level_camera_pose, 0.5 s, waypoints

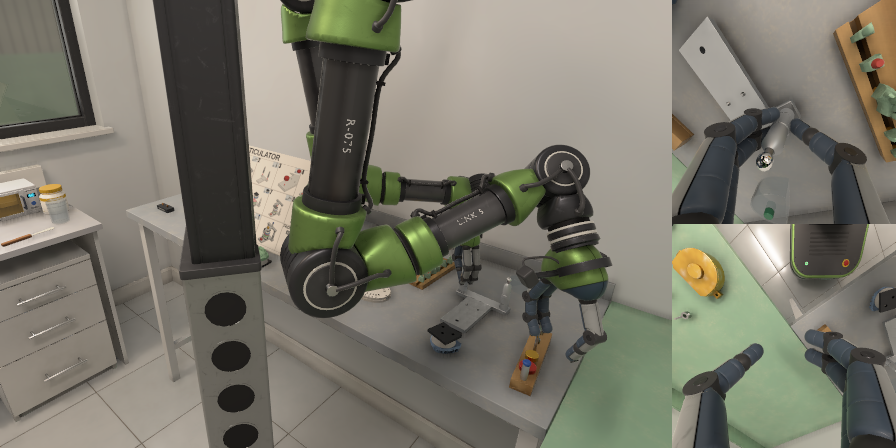R 325 417 519, 0 100 0, -32 0 95, 45, tips 0 -31 145, 12 30 147, -12 30 147. L 330 588 972, 2 98 -21, -16 21 96, 10, tips 0 14 145, 12 -13 146, -12 -13 146. Base. Camera 639, 0 41 91, 100 0 0
R581604380500600500468500595045t500500500i500500500m500500500 L582647493502598479484521596010t500500500i500500500m500500500 B500500500

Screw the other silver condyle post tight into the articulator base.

R581604380500600500468500595044 L583647493484598487577521561000t500491497i500507498m500507498
